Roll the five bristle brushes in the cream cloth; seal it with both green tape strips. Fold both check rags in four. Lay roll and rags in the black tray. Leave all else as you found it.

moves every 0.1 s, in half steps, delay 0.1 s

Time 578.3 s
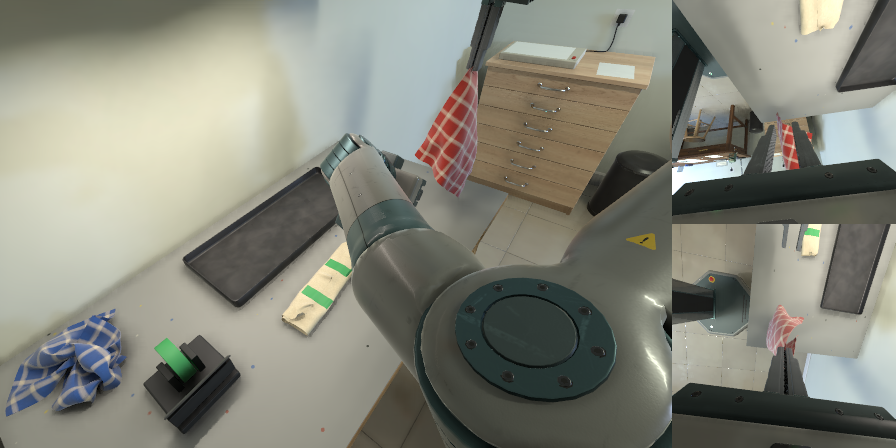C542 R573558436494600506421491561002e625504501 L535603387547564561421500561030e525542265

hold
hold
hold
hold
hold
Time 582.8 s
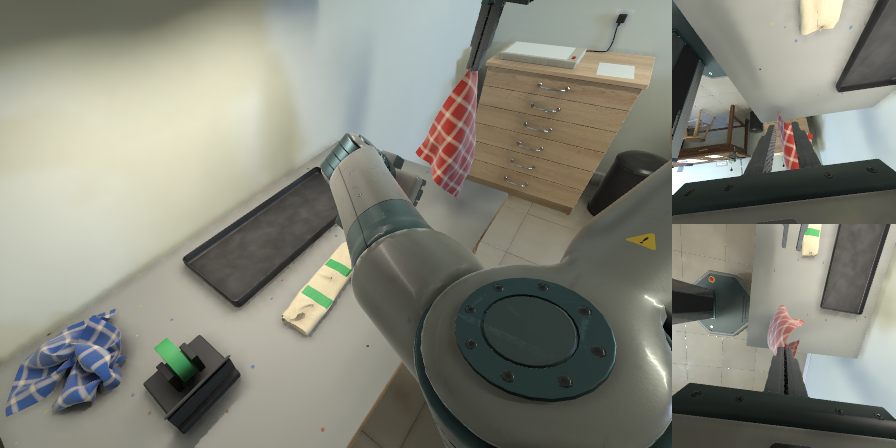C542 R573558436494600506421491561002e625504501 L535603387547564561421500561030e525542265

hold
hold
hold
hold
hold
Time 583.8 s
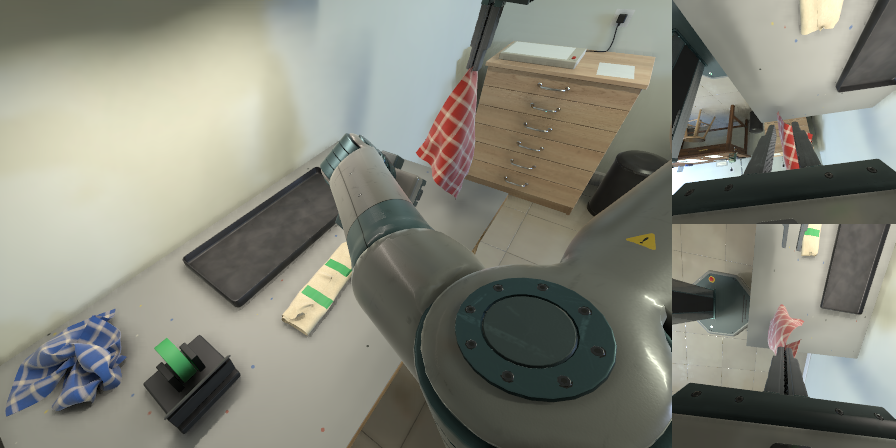C542 R573558436494600506421491561002e625504501 L535603387547564561421500561030e525542265

hold
hold
hold
hold
hold
hold
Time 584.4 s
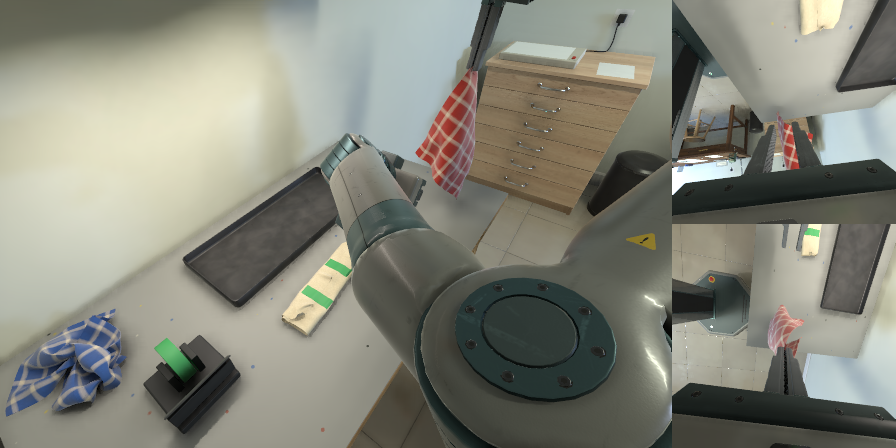C542 R573558436494600506421491561002e625504501 L535603387547564561421500561030e525542265

hold
hold
hold
hold
hold
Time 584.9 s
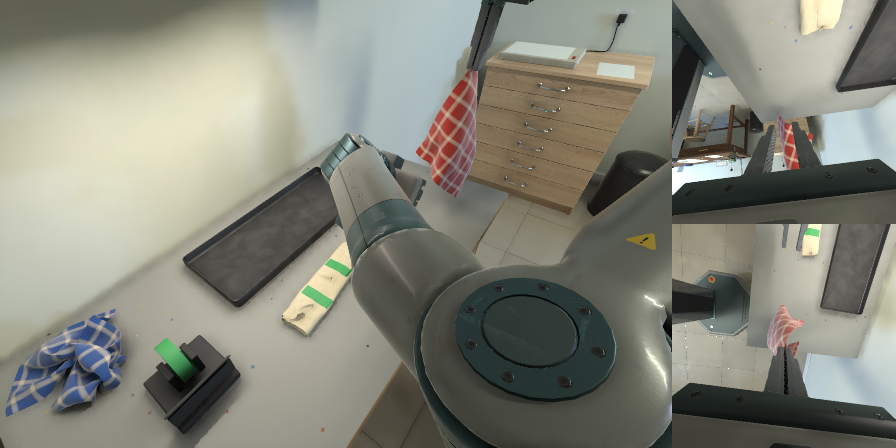C542 R573558436494600506421491561002e625504501 L535603387547564561421500561030e525542265

hold
hold
hold
hold
hold
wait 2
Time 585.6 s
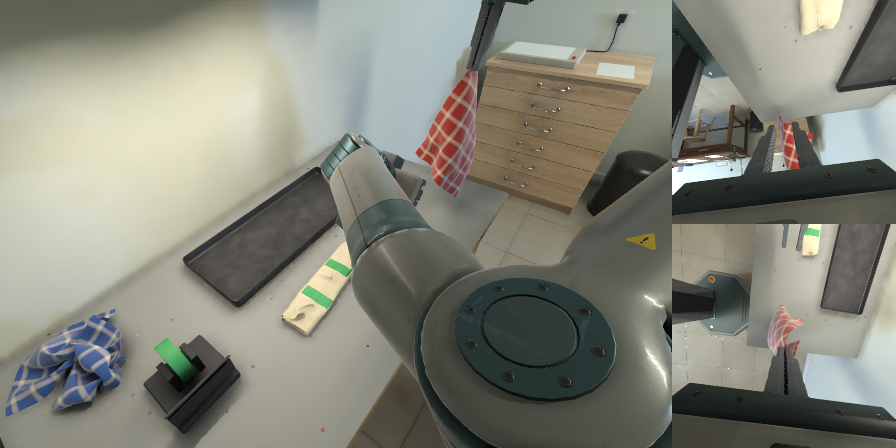C542 R573558436494600506421491561002e625504501 L535603387547564561421500561030e525542265

hold
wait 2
R504498500500498500500 L504498502
R504498500500494500500 L505498504500502500500
R504498500500490500500 L508498508500504500500
R502498501498488499500 L509498510
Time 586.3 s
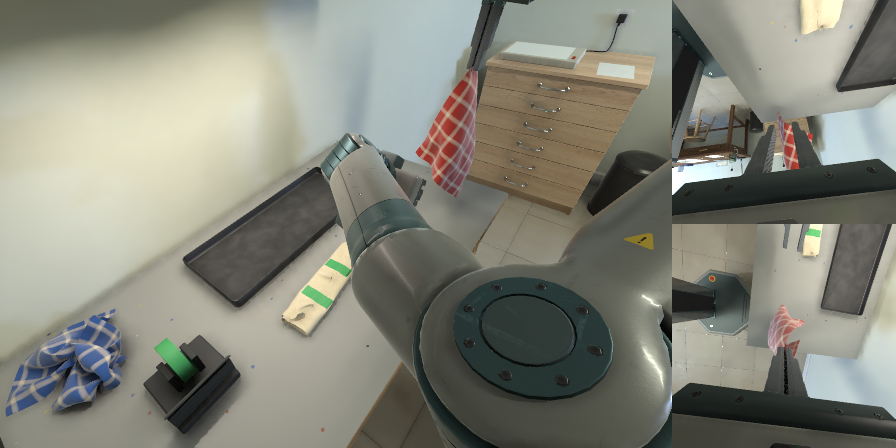C542 R573558436494600506420491559002e625504501 L535603387547564561421500561030e525543265

R502500501499486497500 L510500513500506500500
R504500502499482497500 L511500516501508498500
R504500500501478498500 L510500517501508498500
R504498500501476498500 L512500518503508499500
R504498500501474498500 L513500521503510499500
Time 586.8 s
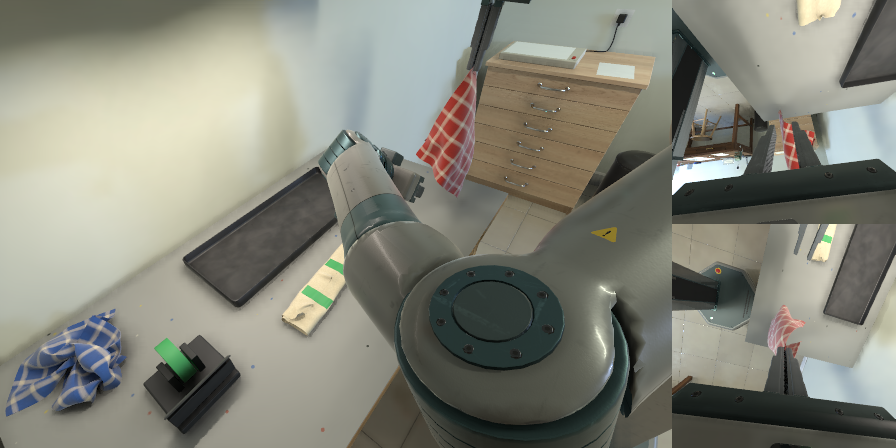C542 R573559436494600505413493548002e625505501 L537603390551563559424501565030e523545269

R503500499501474498500 L514500519503510499500
R503500499501474498500 L515500522501510498500
R502502501499474497500 L513500521501510498500
R504500500499474497500 L513500521501510498500
R504500500499474497500 L513500521503510499500
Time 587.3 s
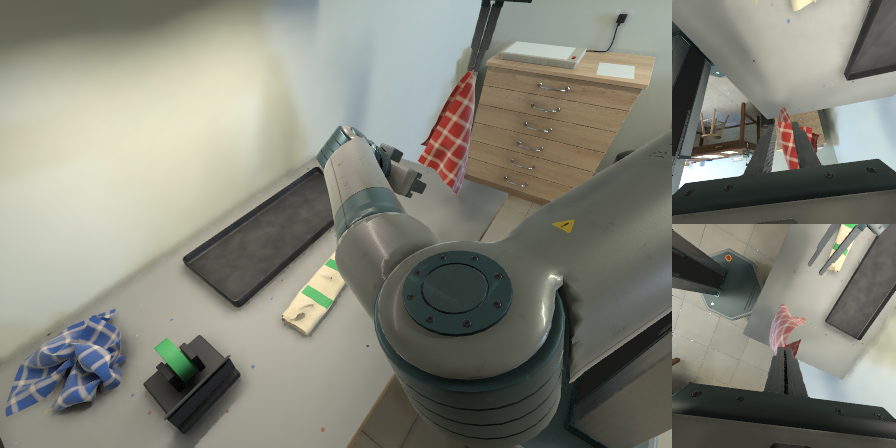C542 R573559436495600504405494530002e625506501 L539604394556562555429501571030e521548275

R504500500500474500500e506490502 L515500522502510501500
R503502499499472497500e508474501 L515500522500510500500
R504502502499472497500 L515498522501510498500
R504502502499474497500 L513500521501510498500
R504502502498474499500 L512500523501510498500
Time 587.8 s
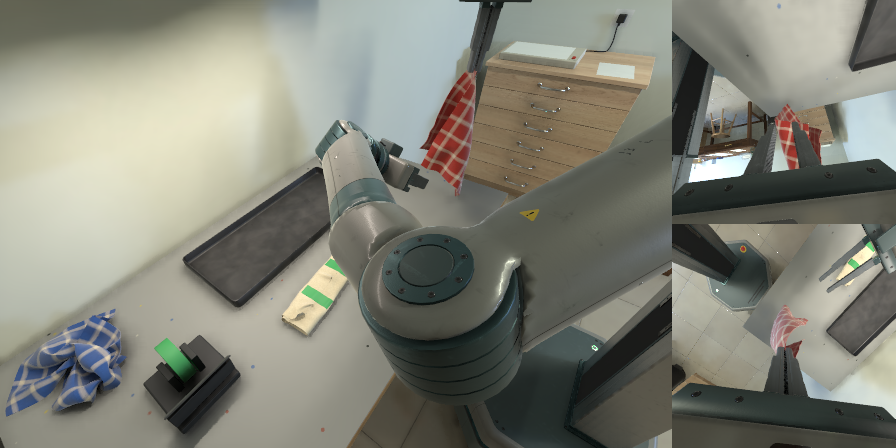C542 R573560436497600503401496510002e626503501 L541604399561561551435501576030e519551281

R502502501499474497500 L512500523503510499500
R504502502499474497500 L515500522503510499500
R504502500501474498500 L513502521503510499500
R504502500501474498500 L515502520501510498500
R503502499499472497500 L513500521501510498500
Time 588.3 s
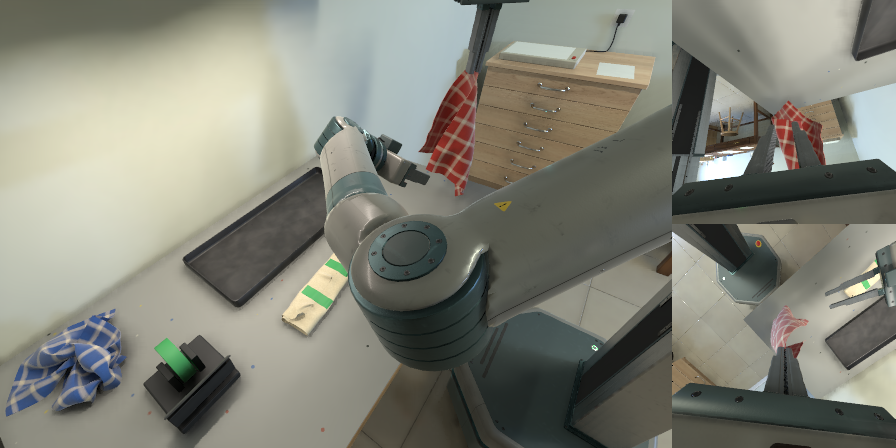C542 R573560436498600502400498491002e626505501 L543605404565559548441500581030e517554288

R503504499499472497500 L515500522501510498500e492506540
R503504499499474497500 L513500521500510500500
R504504500498476499500 L512500518500510500500
R504502500498480499500 L511500516500508500500
R504502500498482499500 L512500514503506499500
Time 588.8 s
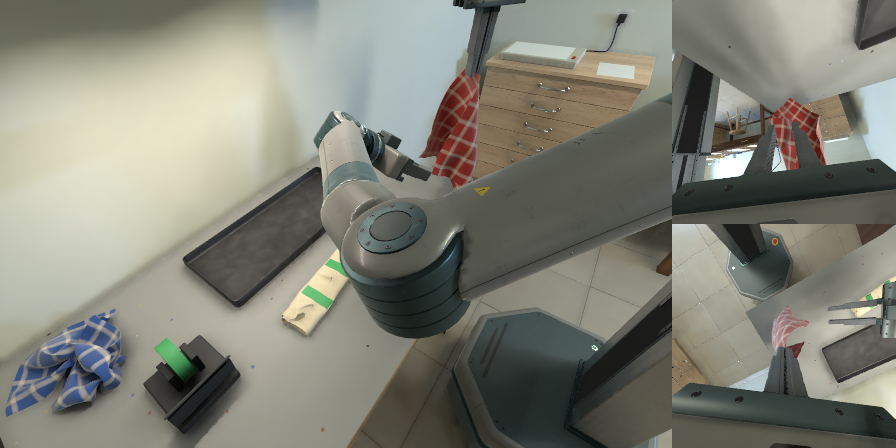C542 R573562436499600501404500472002e625507501 L545605408569558543447500585030e515555296

R504502502501486498500 L510500513503506499500
R502502501501488498500 L507498509
R502500501501492498500 L506498507
R503500499500494500500 L505498504500502500500
hold
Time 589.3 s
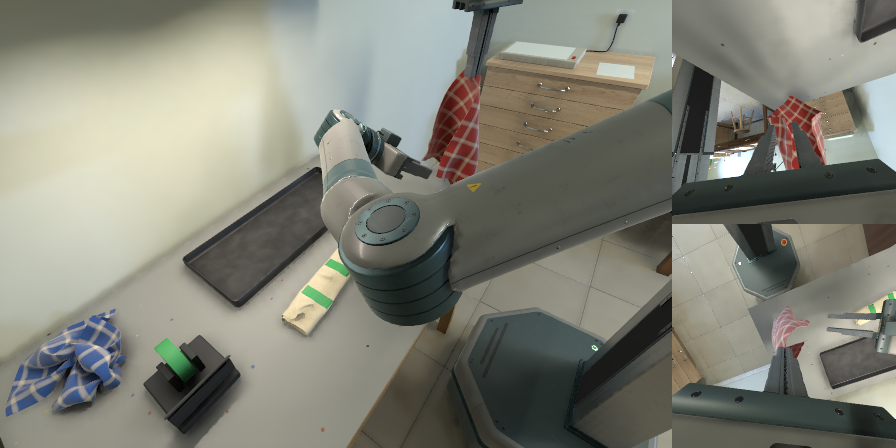C542 R573562436501600501407501463002e625508501 L547606410571557541450500587030e515556300

hold
R504498502
hold
hold
hold
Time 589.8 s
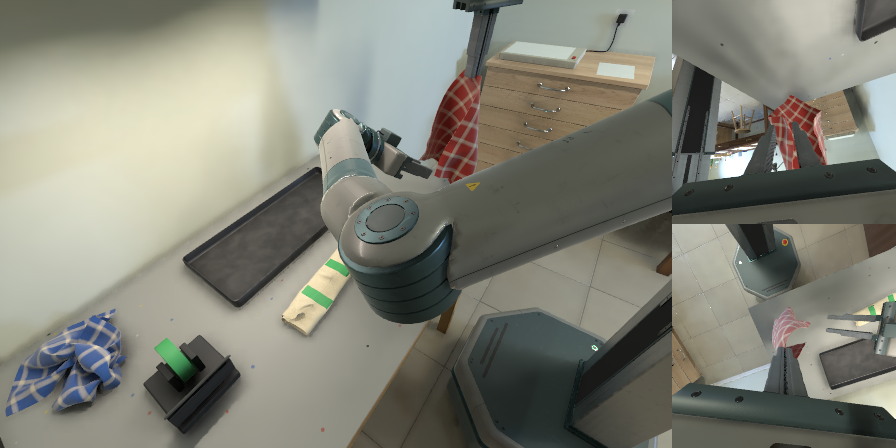C542 R573562436500600501408500462002e625508501 L547606411572557540451500587030e515557300

hold
hold
hold
hold
hold
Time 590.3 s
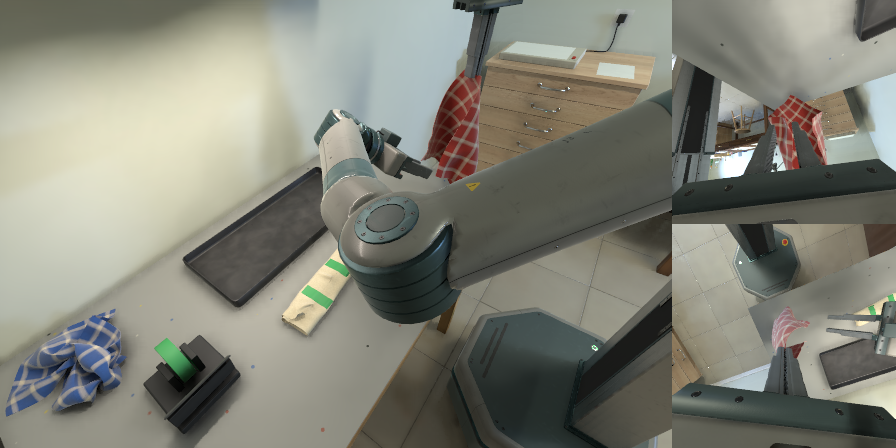C542 R573562436500600501408501462002e625508501 L547606411571557541451500587030e515557300

hold
hold
hold
hold
hold
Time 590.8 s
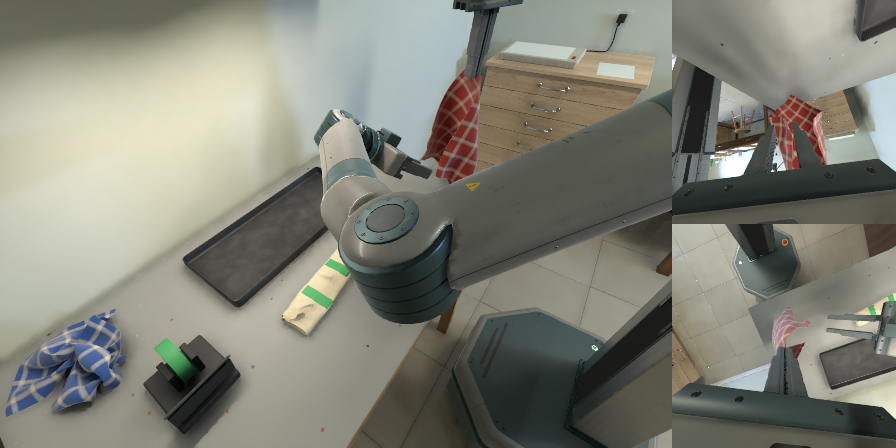C542 R573562436500600501408501462002e625508501 L547606411571557541451500587030e515557300

hold
hold
hold
hold
hold
hold
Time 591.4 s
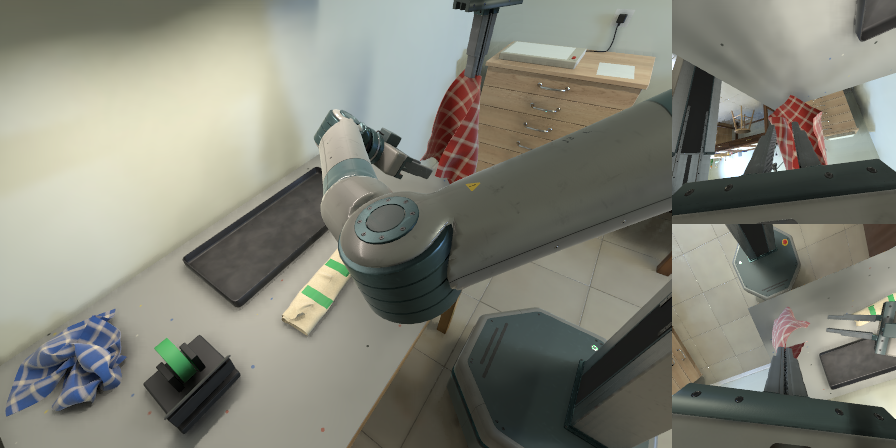C542 R573562436500600501408501462002e625508501 L547606411571557541451500587030e515557300

hold
hold
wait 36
L507500503
L513502506
L525508513
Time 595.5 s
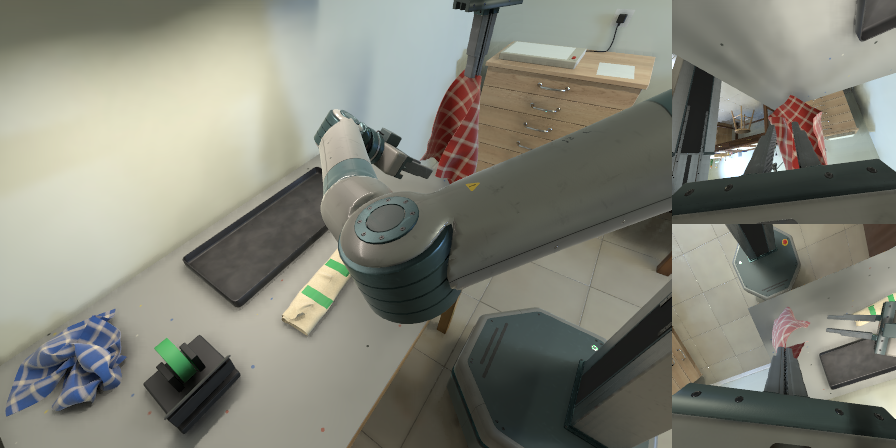C542 R573562436500600501408501462002e625508501 L547606411571557541451500587030e515557300

L534512517
L539518521
L543518523
L543520523
L541520522499500502503
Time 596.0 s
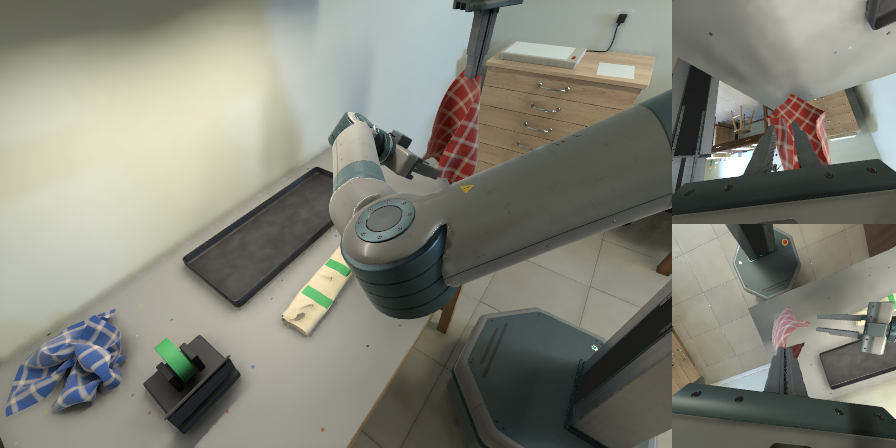C542 R573562436500600501408501462002e625508501 L554609415572557540451500587030e516560303

L540522519e502512525
L538522518500500500497e503514523
L530518515e503512519
L521512511500498500500
L513506506
